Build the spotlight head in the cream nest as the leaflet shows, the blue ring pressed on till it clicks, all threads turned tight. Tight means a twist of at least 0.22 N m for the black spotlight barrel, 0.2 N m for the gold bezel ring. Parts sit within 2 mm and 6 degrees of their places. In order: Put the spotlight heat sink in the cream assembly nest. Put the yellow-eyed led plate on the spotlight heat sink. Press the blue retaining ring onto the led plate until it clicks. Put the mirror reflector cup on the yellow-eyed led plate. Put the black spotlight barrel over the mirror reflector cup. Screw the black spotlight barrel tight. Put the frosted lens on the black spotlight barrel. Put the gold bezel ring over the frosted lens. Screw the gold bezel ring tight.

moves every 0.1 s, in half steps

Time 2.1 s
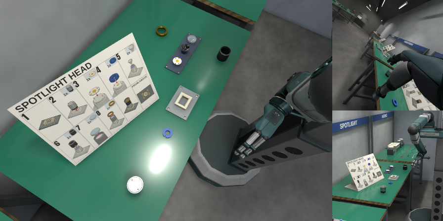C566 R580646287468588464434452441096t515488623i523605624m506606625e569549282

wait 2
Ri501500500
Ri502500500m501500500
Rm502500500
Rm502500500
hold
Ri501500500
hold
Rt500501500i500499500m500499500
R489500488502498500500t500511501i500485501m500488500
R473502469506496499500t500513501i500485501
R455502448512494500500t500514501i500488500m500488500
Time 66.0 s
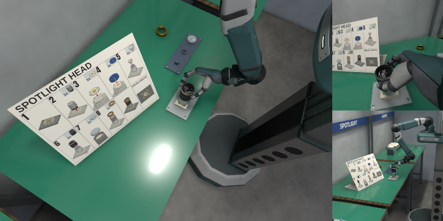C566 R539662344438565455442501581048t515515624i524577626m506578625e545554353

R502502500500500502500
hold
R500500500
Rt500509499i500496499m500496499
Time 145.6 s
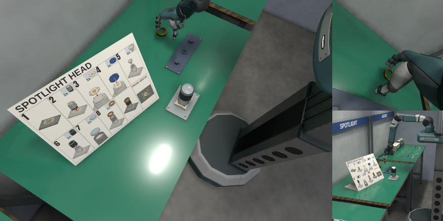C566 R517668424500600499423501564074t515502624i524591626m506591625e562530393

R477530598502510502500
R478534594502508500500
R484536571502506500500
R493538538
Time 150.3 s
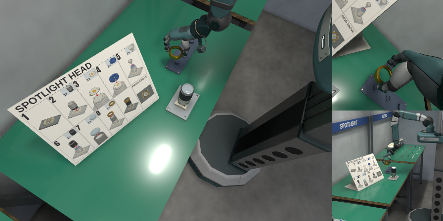C566 R528658384500600500410500543054t515512625i524580626m506580625e554518377

R524464395498478500500
R524462395500476498500
R524462395500474498500
R524462395498474500500
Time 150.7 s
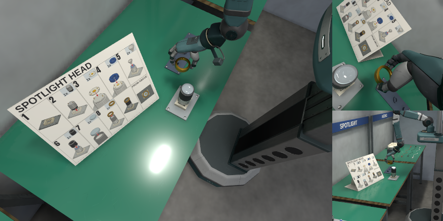C566 R533650363500600501404500527054t515512625i524580626m506580625e551510364

R524466395498474500500
R523472400498474500500
R517494421500478500500
R511518445500484498500
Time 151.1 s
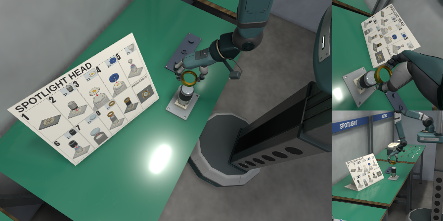C566 R537646346500600501401500510054t515512625i524580626m506580625e549506349

R506532470
R502532487498498500500
R501520496
hold
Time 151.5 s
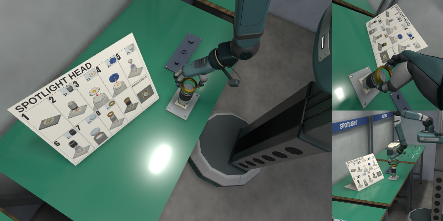C566 R538651343500600500400500508054t515512625i524580626m506580625e547512346

hold
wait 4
R500502500
R500502500498502500500
R500502500498504498500
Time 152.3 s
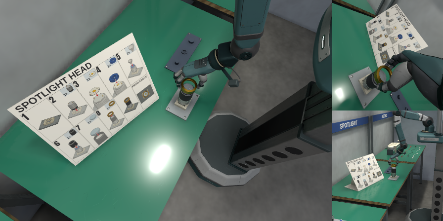C566 R538651343500600500400500508054t515512625i524580626m506580625e546513346

R500504500498504498500
R500508500498504500500
R500512502
R500514502
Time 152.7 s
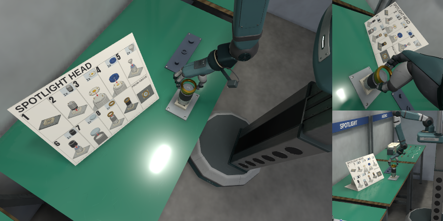C566 R538653343500600498401500511054t515512625i524580626m506580625e546514347

R500516500
R500514500
R502512500
hold
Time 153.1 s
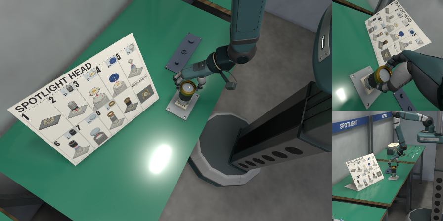C566 R538656343500600498401500511054t515511625i524580626m506580625e545518347

R500502500
hold
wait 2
R501502504484522503500t501510499i500496500m500495500
R503502505469546506500t501511499i500495500
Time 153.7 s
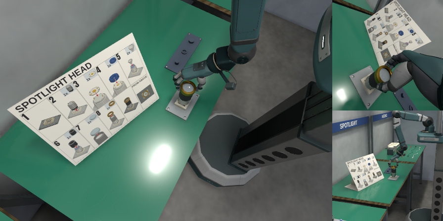C566 R538656343499600494401500517054t514512625i524580626m506580625e545518347

R506504509454564515500
R508506511448574525500m500494499
R510506508444572534500t502510499i499495499
R512508508447562539500
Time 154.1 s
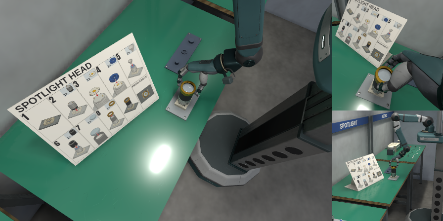C566 R538656344474590466420500561053t514512624i524580626m506580625e544528351

R511508506457548539500
R509506504468532535500
R504504501482518522500
hold
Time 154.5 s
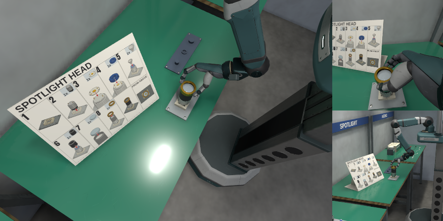C566 R539657344447573457437500578054t515512624i524580625m506580625e544544353

R500502500498502502500
hold
R500500500t502508500i500496500m500496500
Rt500503500i500499500m500499500
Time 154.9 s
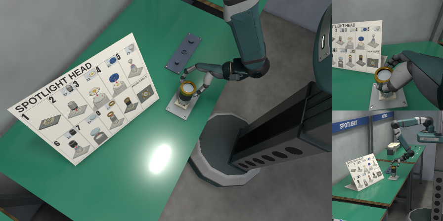C566 R539657344445571456438500579054t515512624i524580625m506580625e544545353

R498500500501498496500t500499500i500501500m500501500
R496498499513488485500t500497500i500503500m500503500
R493496497525476473500t500496500i500504500m500504500
R489496496540460464500m500503500
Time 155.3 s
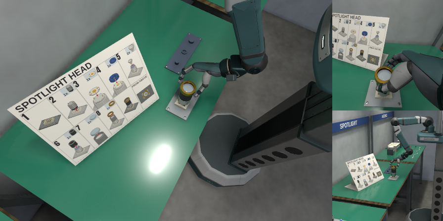C566 R538657344460583460429500571061t515508624i524584626m506584625e543538352

R489494494551444459500t500499500m500502500
R488494490558428464500
R492496489561418469500t500501500
R494498489564412481500
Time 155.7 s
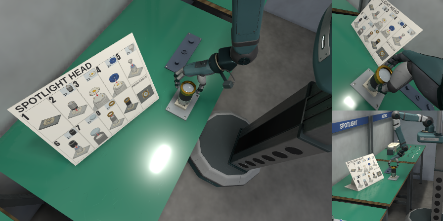C566 R538657343496599489403499525062t515508624i524585625m506585625e545521349

R497498486566406491500
R501500485566406503500
R505502487566410513500
R510506488564418526500
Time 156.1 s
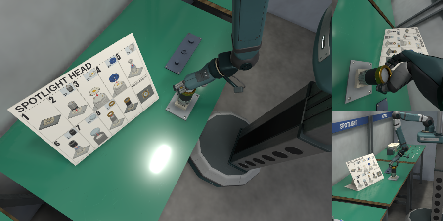C566 R538657343489595528406499466062t515508624i524585625m506585625e544520342

R513506491562428533500
R511506494552446535500
R509506496539464531500
R506504499520482520500
